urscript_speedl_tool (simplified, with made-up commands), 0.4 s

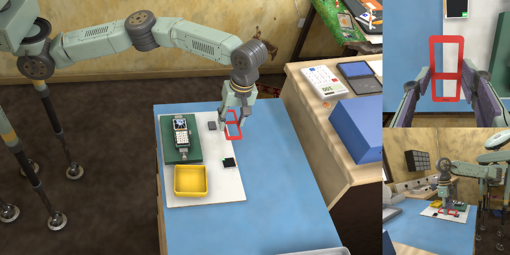R 177 777 659, -1 100 -1, -99 -1 -14, 48. Camera 853, 6 78 63, 100 -7 0

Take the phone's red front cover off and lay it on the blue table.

speedl(in_tool([-0.002, -0.115, 0.100, 0.00, 0.00, 0.00]), a=5)
rq_move(177)
